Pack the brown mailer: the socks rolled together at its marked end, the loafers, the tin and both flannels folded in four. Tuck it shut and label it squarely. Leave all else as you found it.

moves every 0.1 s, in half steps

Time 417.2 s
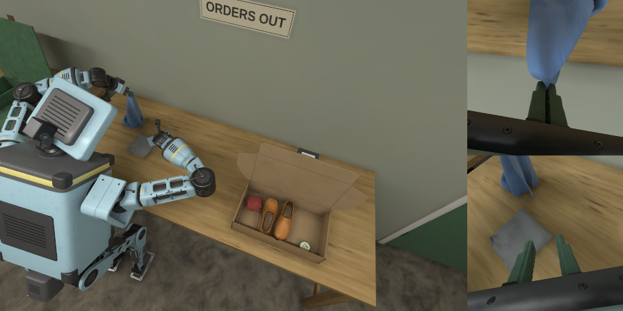C552 R407738460460564565586500552030e482699367 L367708514533579551416500554003e277678462

R493500507503500502500 L500494500
R485500514507500505500 L498488499
R481500521508500506500 L498484499
R478500526511500505500e492504526 L497480501
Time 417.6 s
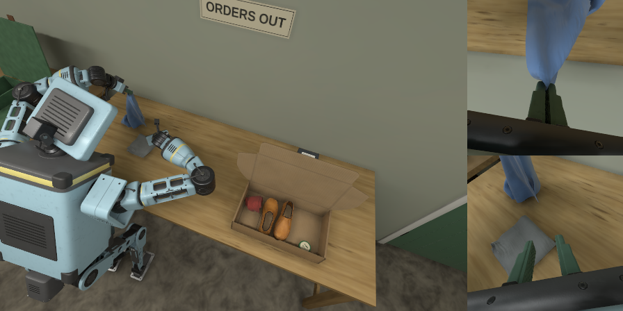C552 R404738464458560568585500552030e481700370 L367706514533579551416500554003e277678462

R475500529513500506500e495506525 L500478500
R474500528513500509500 L500478500
R474500528512500508500 L498480499
R475496529513500506500 L499472497
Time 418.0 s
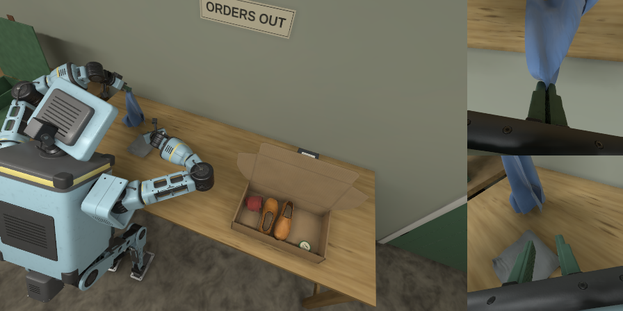C552 R399738469455552573585500552030e480703376 L367701514533579551416500554003e278676461

R475500529513500506500 L498478499
R475498529512500508500 L498478499
R475500526512500508500 L498478499e502482494
R476500528514500507500 L498478499
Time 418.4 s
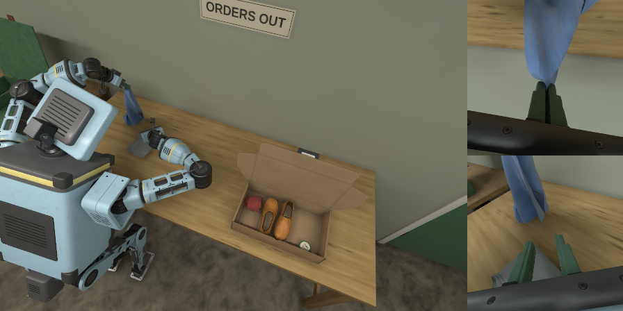C552 R392738476452541578585500552030e477708382 L366695514533579551416500554003e278673460

R475498529514500507500 L498478499
R475500526512502508500 L500480500
R478500526510502507500 L500480500
R480500523511500505500 L498482499
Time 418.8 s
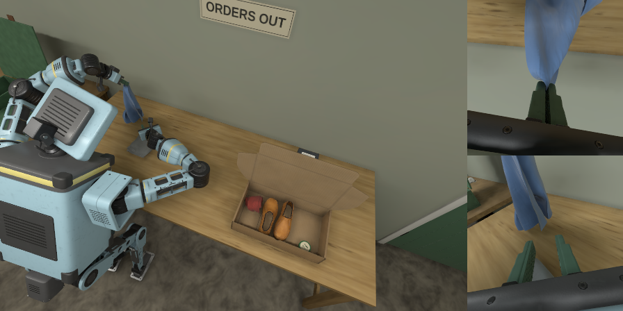C552 R387738482451531581586500552030e474716388 L366691513533579551416500554003e279671459

R484498516509500504500 L498484499
R489498512505500503500 L500490500
L500494500
R499500502
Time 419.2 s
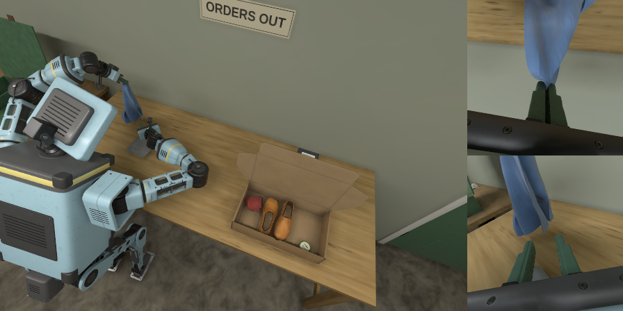C552 R385738484450528582586500552030e472720390 L366689513533579551416500554003e279670459

hold
hold
hold
hold
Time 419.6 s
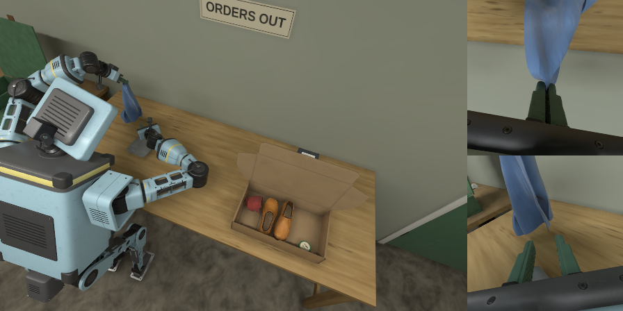C552 R385738484450528582586500552030e472720390 L366689513533579551416500554003e279670459

hold
hold
hold
hold
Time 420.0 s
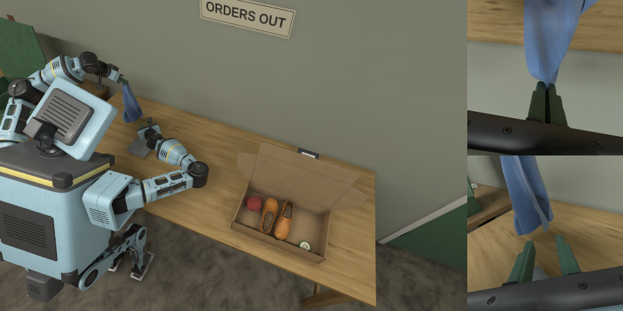C552 R385738484450528582586500552030e472720390 L366689513533579551416500554003e279670459

hold
hold
hold
hold
R495502504502504501500
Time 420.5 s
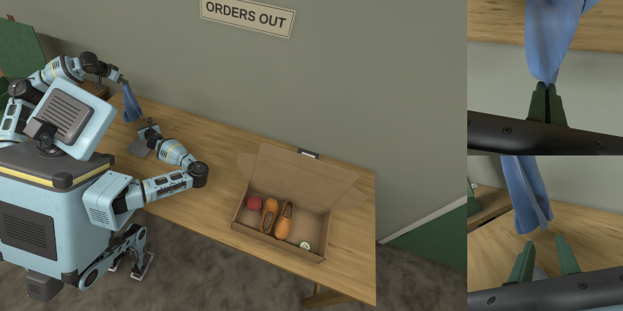C552 R385738484451528583586500551030e472720390 L366689513533579551416500554003e279670459

R489504509502508501500
R484504513500514500500
R484502516500518500500
R482502516502518501500
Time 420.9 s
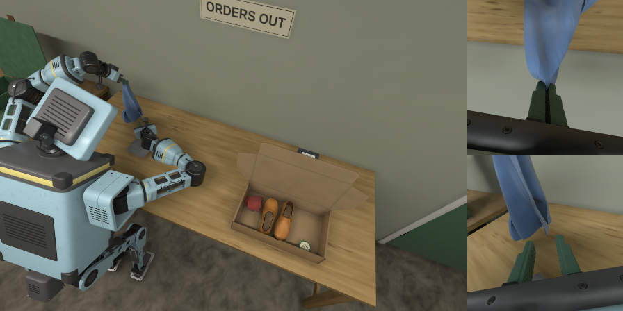C552 R381739487460527587591500542030e468725394 L366689513533579551416500554003e279670459

R480504518502518501500
R482506519503518499500
R484506520503516499500e470516530
R487506523500510500500
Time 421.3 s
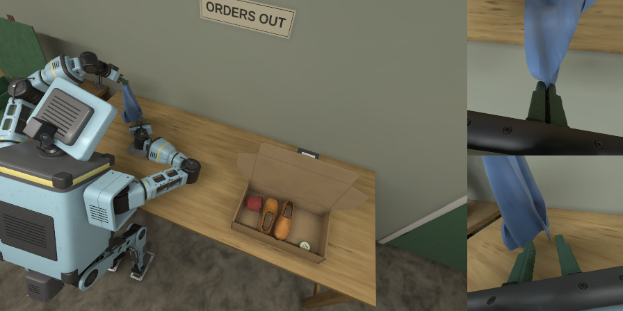C552 R378740491470526592595500531030e461731401 L366689513533579551416500554003e279670459

R489506524
R491506523
R493508524
R493506524
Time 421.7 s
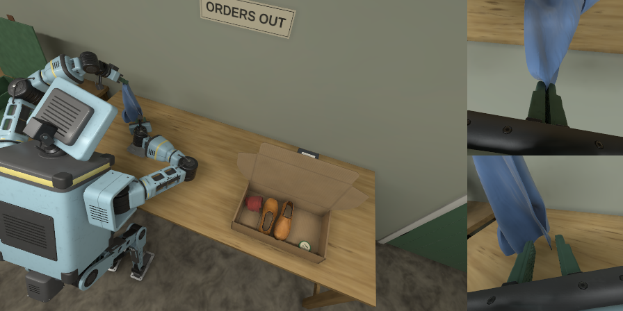C552 R376741497471526592596500530030e457732405 L366689513533579551416500554003e279670459

R493506522
R496504517
R498502511
R497500505
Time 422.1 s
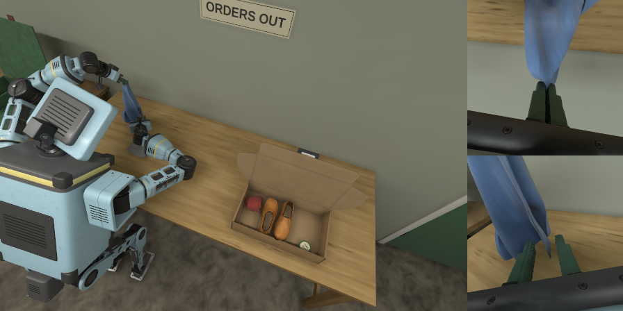C552 R374742500471526592595500530030e455732407 L366689513533579551416500554003e279670459

hold
hold
hold
R500502500500500500469
hold
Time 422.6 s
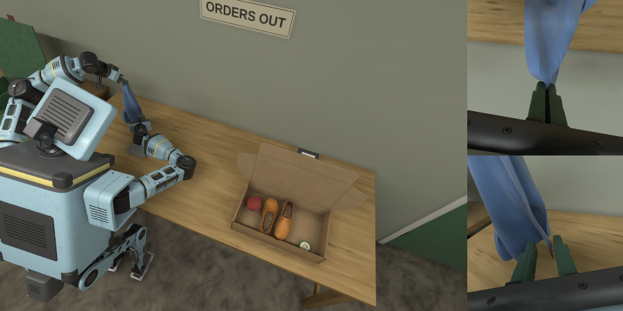C552 R374742500471526592595500530025e454732407 L366689513533579551416500554003e279670459

R500500500
hold
hold
hold
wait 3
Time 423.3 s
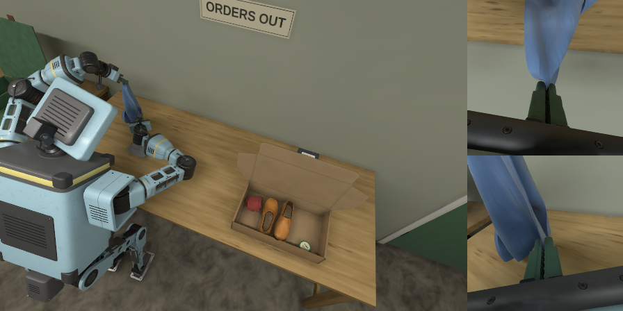C552 R374742500471526592595500530002e454732407 L366689513533579551416500554003e279670459

R505496493498498499500 L498498496498494499500
R509490487496496495500 L494496491497488498500
R514486480494492491500 L490492486493484495500
R516482477492490490500 L487490484492482494500
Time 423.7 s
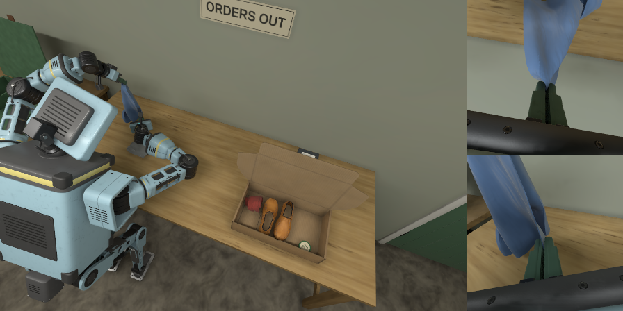C552 R377740497469530590594496534002e458728406 L364688511531580552411505546003e279669458

R517480475492488490500 L487490484490480493500
R517480475492490490500e529448486 L488492482489478495500
R517478475492490490500 L488490482491478496500
R516476477492488490500 L488490482492478494500
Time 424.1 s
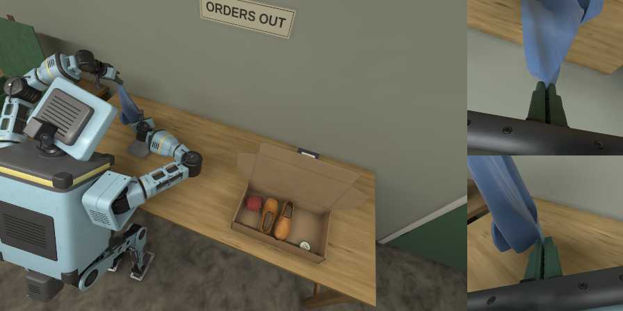C552 R380736492465537586591492540002e464718402 L362686508526582550406510532003e279667457

R516478477492488490500 L488492482490478493500
R516478477492490487500 L487492484490478493500e496486492
R514476476492490487500 L486492481491478496500
R513476477492490490500 L486492481491480496500
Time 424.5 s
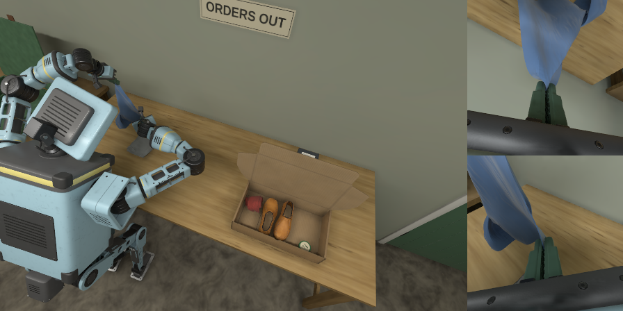C552 R384730487461546580586486549002e468708398 L359684503521585548402517513003e278664456

R515478479492490490500 L488494482490480493500
R513476477492488490500 L487494484490478493500
R513474477492488490500 L488494482490478493500
R513476477491490489500e506456485 L489494480492480494500
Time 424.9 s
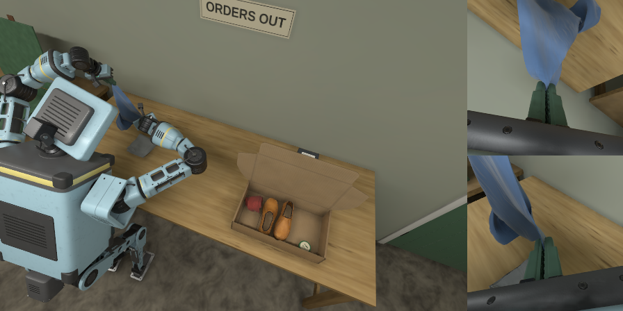C552 R387724482459553574580483557002e471699394 L356683499519587545403523496003e277663455

R512476479491490489500 L486496481491480496500
R511474481493490488500 L487498484489478495500
R511478481493490488500 L488500482490478493500
R511476481492488490500 L488496482492478494500
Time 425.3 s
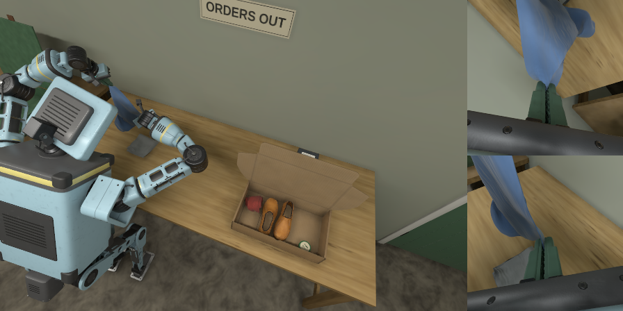C552 R389719478458560569575480563002e472692391 L353682496516589542405526480003e276661455

R509474480492488490500 L488496482492478494500
R509474480492490490500 L488498482490480493500
R508476481491490489500 L486500481490480493500
R507476483491490489500 L486500481489478495500e490494493
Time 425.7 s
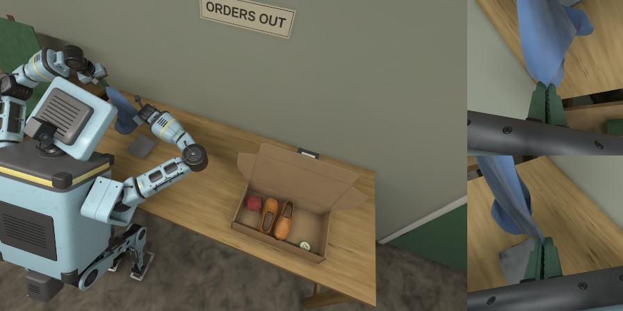C552 R392713473458568560567478571002e472687389 L350682491513592537412529462003e274661454

R505474482493490488500 L488502482489478495500e493492493
R506474480492490490500 L488502482492478494500
R505474482492488490500 L488502482492480494500
R504476483492488490500e493476500 L488504482490480493500
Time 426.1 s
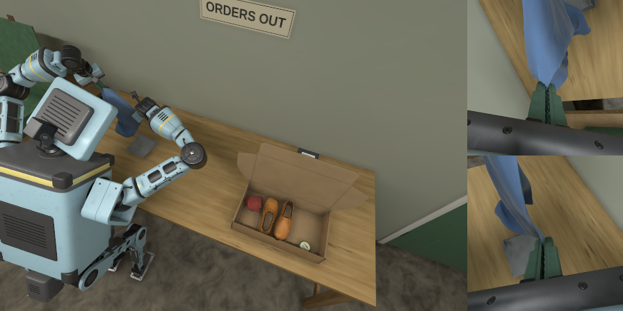C552 R393707469459574553559477578002e472684389 L348682487512594533421529446003e272660453

R503478485492490490500 L488504482490478493500
R503478485493490488500 L488504482489478495500
R501476484493490488500 L489504480489480495500
R501476484492490490500 L489506480492480494500
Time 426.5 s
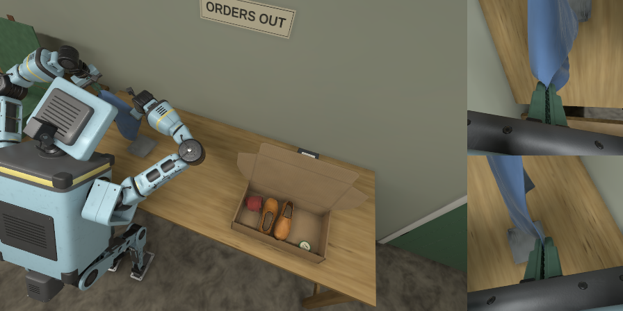C552 R394702465462580546551477583002e470679389 L345683483511595527432528432003e270660453

R500476486492490490500 L486506481492478494500
R498476484492490490500 L486506481490478493500
R498478484491490489500 L489508480490478493500
R500478486491490489500 L488508482489478495500
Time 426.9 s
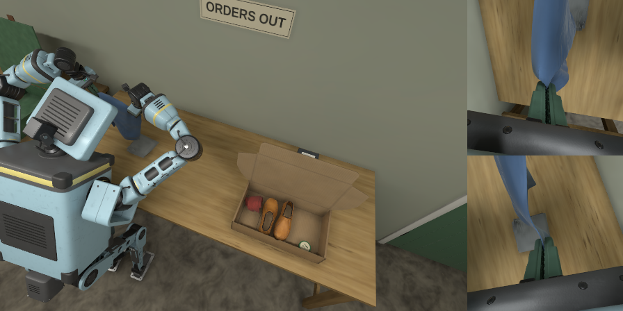C552 R393697462466586537543479588002e467675391 L342685478512597523446526420003e266661453

R497478486493488488500 L488508482489480495500e483498496
R497478486493488488500 L488508482492480494500
R496476485492490490500 L489508480492478494500
R496476485492490490500 L488508482490478493500
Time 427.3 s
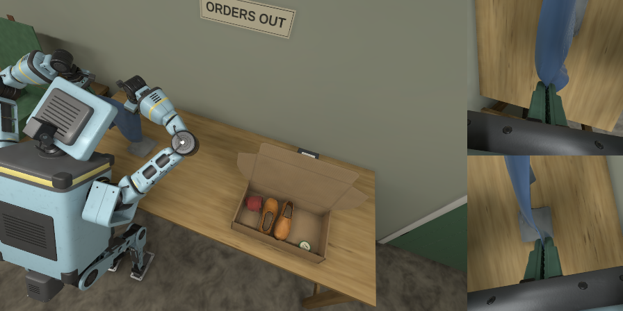C552 R393692459469590531534480592002e463671394 L340687475513597519459522411003e262661452

R496480488494490491500 L490508483490482493500
R495482489494492491500 L490508486492484494500
R496486492496494492500e485494514 L493506488494486498500
R496490495496496495500e490504515 L494504491496490499500
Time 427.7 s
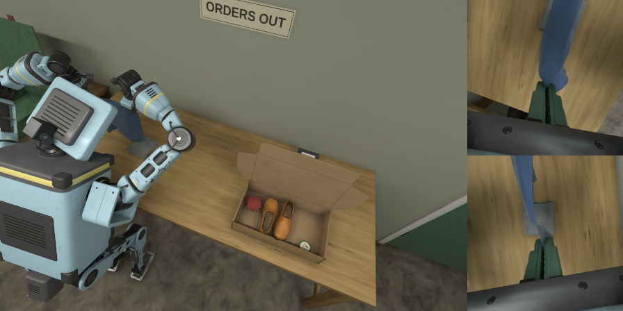C552 R392688457474593525527482595002e460668396 L338688471514598514473518405003e259662452

hold
R500498500500498500500
hold
L501500498
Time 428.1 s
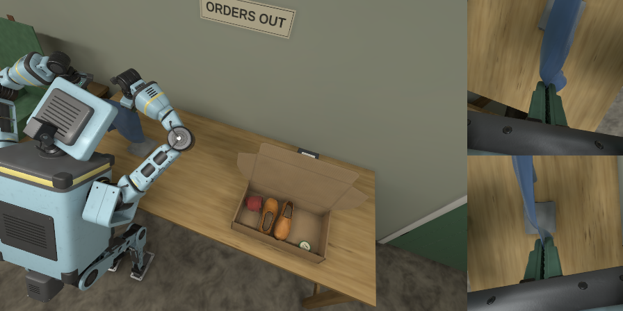C552 R392688457474594524526483595002e459668397 L337689471514598514474517405003e259662452

hold
hold
L500500500501498498500
hold
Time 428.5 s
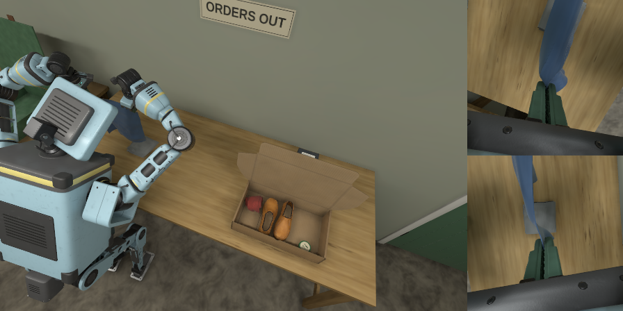C552 R392688457474594524526483595002e459668397 L338689471515598514474518405003e259662452

L500498500500500500500
hold
L500500500
hold
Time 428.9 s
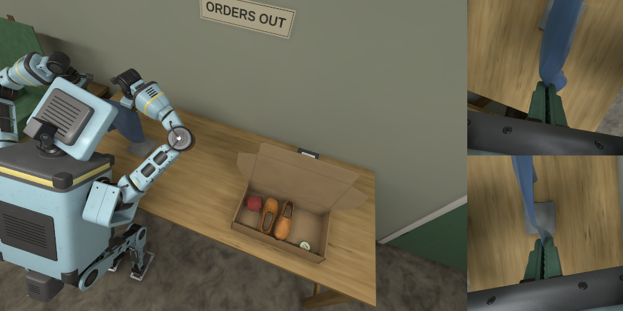C552 R392688457474594524526483595002e459668397 L338688471515598514474517405003e259662452

hold
hold
hold
hold
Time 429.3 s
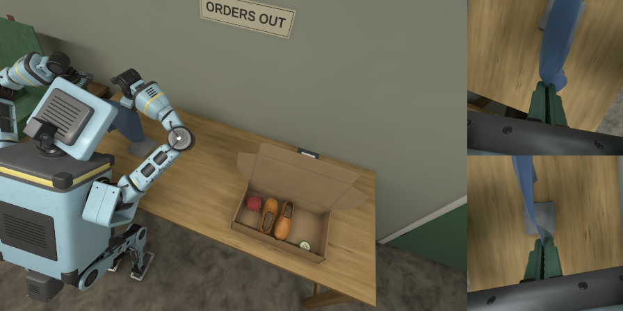C552 R392688457474594524526483595002e459668397 L338688471515598514474517405003e259662452

hold
hold
hold
hold
hold
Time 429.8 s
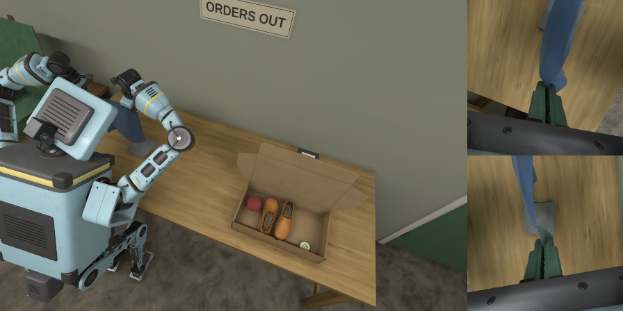C552 R392688457474594524526483595002e459668397 L338689471515598514474517405003e259662452

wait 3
B498498500
B496494499
B492489497
B489484496
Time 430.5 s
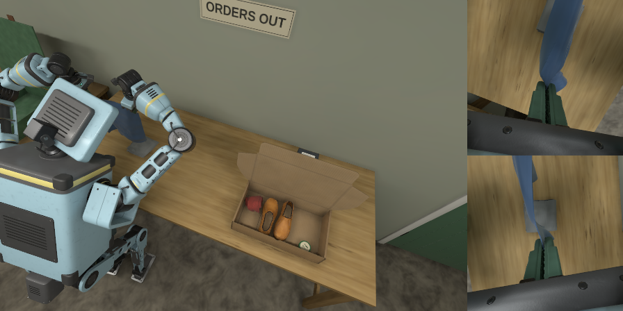C552 R394688454475594524526483595002e461668394 L340689469515598514474517405003e261662450

B486480495
B483476495
B480473494
B478470493
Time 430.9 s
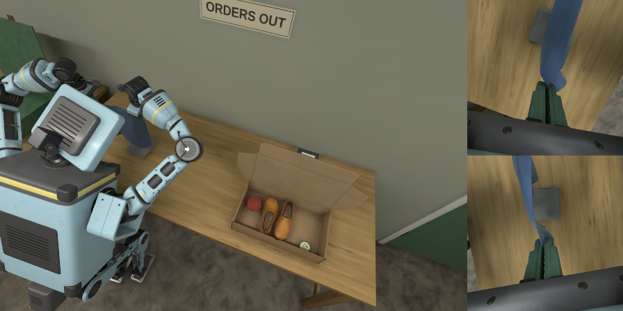C552 R404688443475594525528483594002e470668382 L350689459515598514472517406003e271662441

B476468492
B474466492
B474464492
B474464491
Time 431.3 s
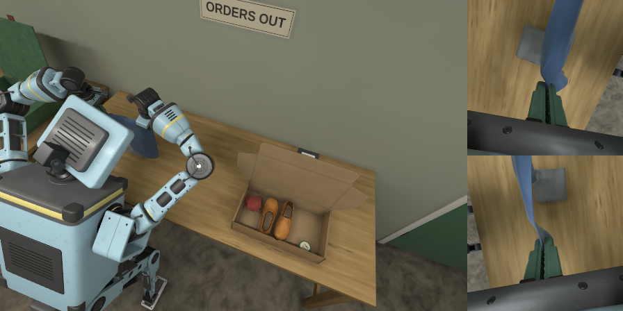C552 R418688427475594525530483594002e483668364 L364688443515598513470517406003e285662428

B474464491
B474465492
B475466492
B476468492
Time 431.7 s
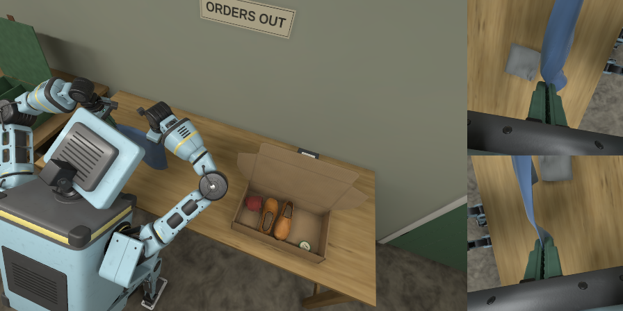C552 R432688409476594526533483593002e495668345 L379688427515598513467517407003e299662414

B478470493
B481474494
B484477495
B487481495
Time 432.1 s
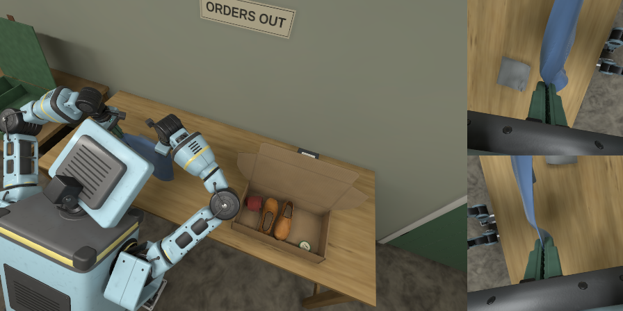C552 R442688397476593527534482592002e504668330 L389688416516598513466518408003e310662403

B489486496
B492490498
B496495499
hold
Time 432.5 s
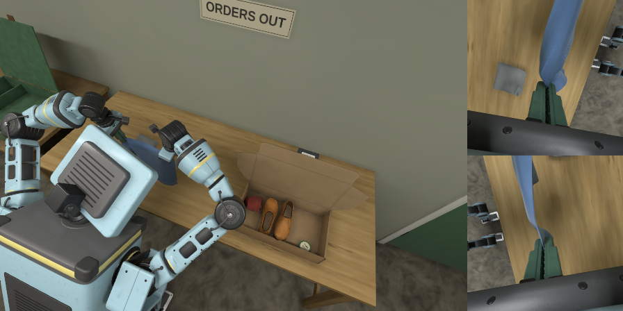C552 R447688390477593527535482592002e508668324 L394688409516598513465518408003e314662399

hold
hold
hold
hold
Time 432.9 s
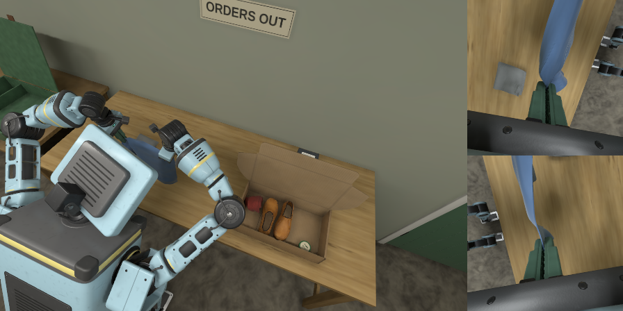C552 R446688390477594527535483592002e508668324 L394689410516598512465517408003e314662399

hold
hold
hold
hold
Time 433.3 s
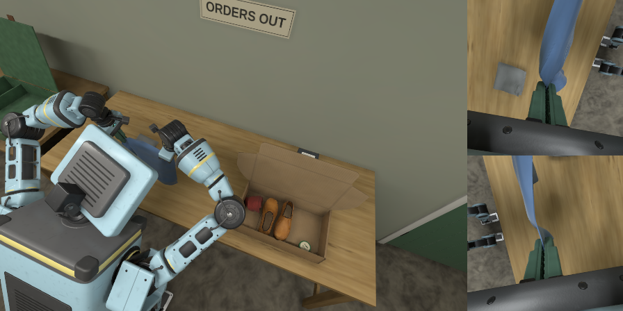C552 R446688390477594527535483592002e508668324 L394689410516598513465517408003e314662399

hold
hold
hold
hold
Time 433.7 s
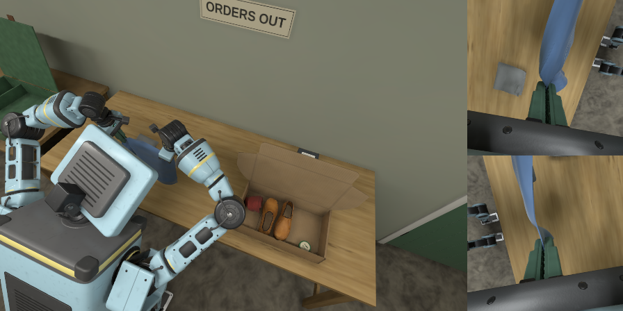C552 R446688390477594527535483592002e508668324 L394689410516598513465517408003e314662399

hold
hold
hold
hold
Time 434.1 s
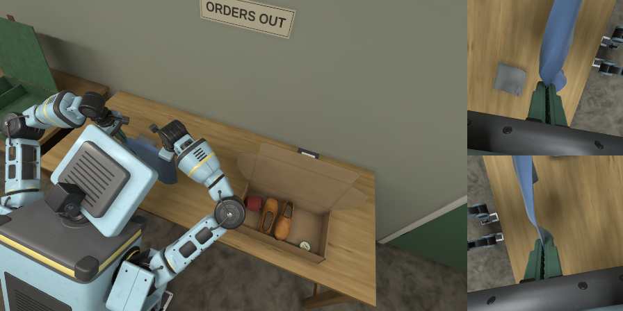C552 R447688390477594527535483592002e508668324 L394689410516598513465517408003e314662399

hold
hold
hold
hold
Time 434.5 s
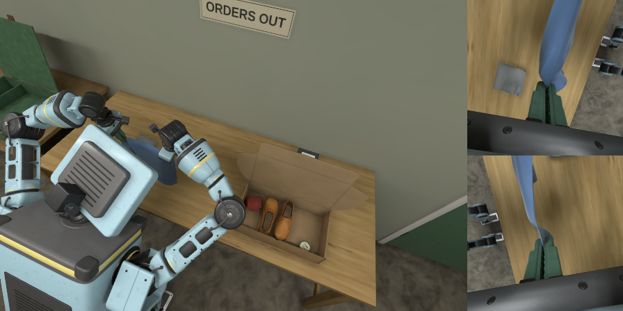C552 R447688390477594527535483592002e508668324 L394689410516598513465517408003e314662399

hold
hold
hold
hold
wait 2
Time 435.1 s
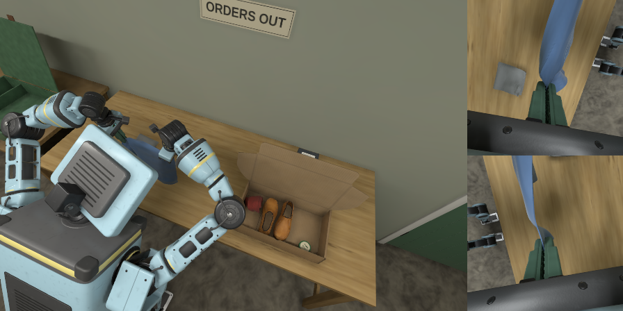C552 R447688390477594527535483592002e508668324 L394689410516598513465517408003e314662399

hold
hold
hold
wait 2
R501502498499500497500 L500502500
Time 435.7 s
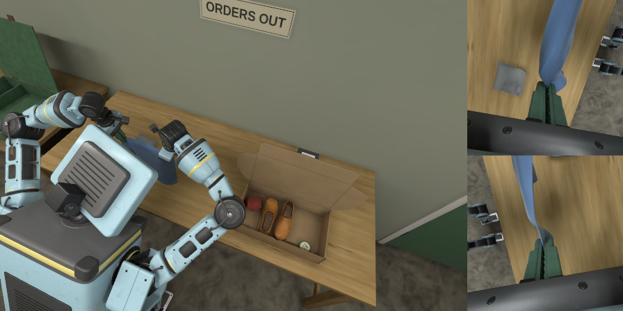C552 R447688390477594527535483592002e508668324 L394689410516598513465517408003e314662399

R503506499497502493500 L497504501501500503500
R506508499495502489500 L496508502503498507500
R507510497495502487500 L496510502503498507500
R507510497495502487500 L497510501503498507500
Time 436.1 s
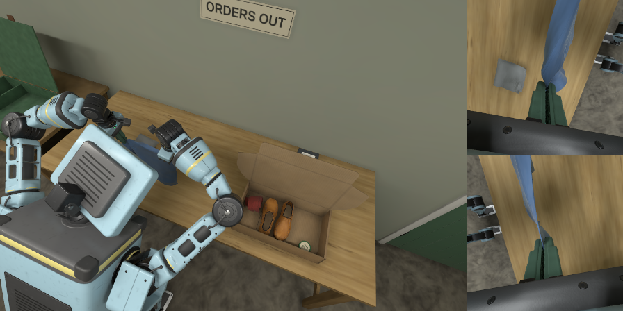C552 R448690390484596524535483592002e506667325 L393690410512598514465517408003e314662399

R506510499495502487500 L496510499503498507500
R506510499496502488500 L496508499503498507500
R505510496495502489500 L497508501501500506500
R504508498496502492500 L497506501501500506500
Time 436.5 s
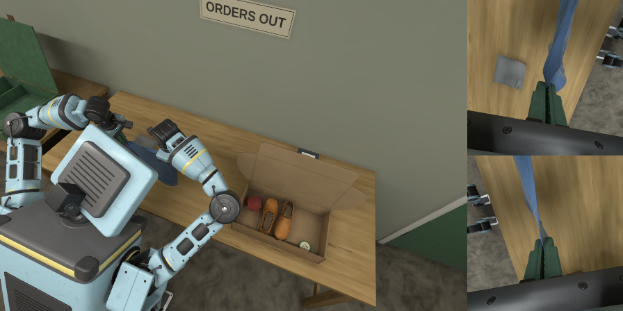C552 R449692389494598520535483592002e504666327 L393692410507599516465517408003e315662399

R503504499497502493500 L497504501
R503502499
hold
hold
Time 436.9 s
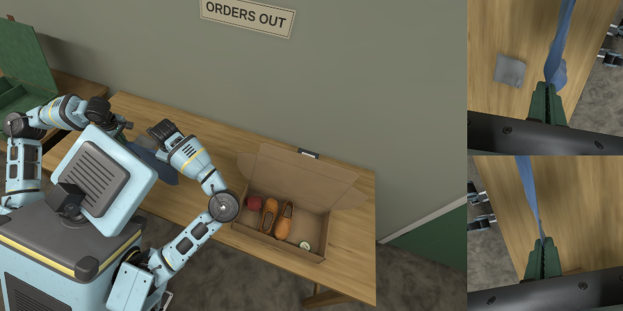C552 R449692389496598520535483592002e503665328 L392692410506599516465517408003e316662399

hold
hold
hold
hold
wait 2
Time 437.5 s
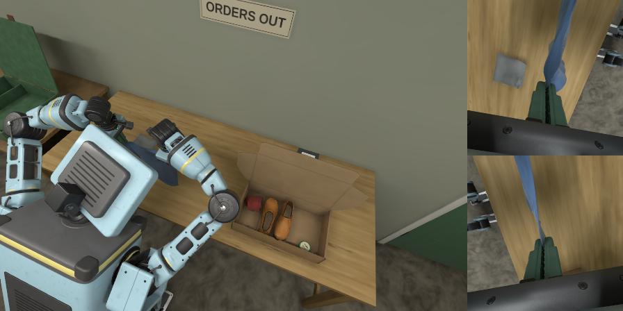C552 R449692389496598520535483592002e503665328 L392692410506599516465517408003e316662399

hold
hold
hold
hold
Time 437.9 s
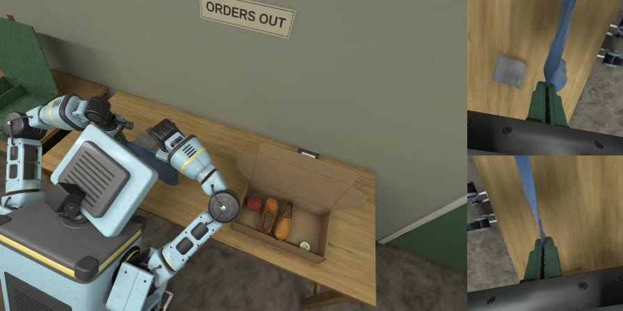C552 R449692389496598520535483592002e503665328 L392692410506599516465517408003e316662399

R499508497 L498510499
R497516493 L498520496
R497526491 L497530493
R497532491 L497536491
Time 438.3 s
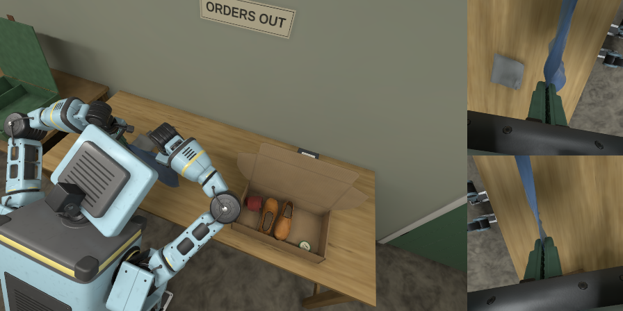C552 R448697388496598520535483592002e505667327 L392697409506598516465517408003e315663400

R498536496e509512497 L497540491
R500536500e507510497 L496540495e492510504
R503532509 L501538503
R506528519 L505536511
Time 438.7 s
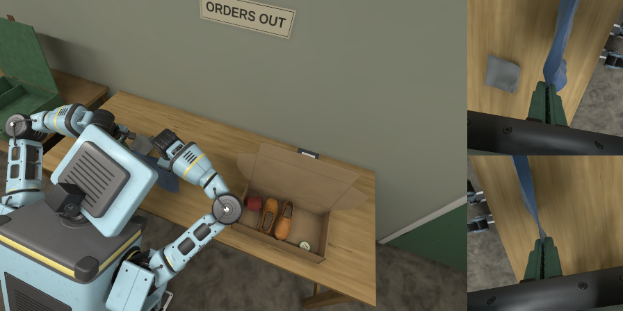C552 R449704389496598520535483592002e506669327 L392706408506598516465517408003e313666401

R510524524 L508532520
R511520527 L510526528
R511518530 L510524531
R511518530503500499500 L512524532503500499500
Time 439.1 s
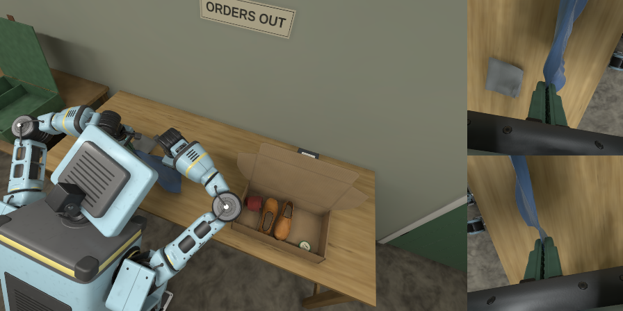C552 R451709395496598520535483592002e506673330 L394712415506599516465517408003e315670403

R512520528504500498500 L512522532
R512520528504500498500 L512522532503500499500
R511516527 L511520530503500499500e508504503
R510514524503500499500 L509518526503500499500
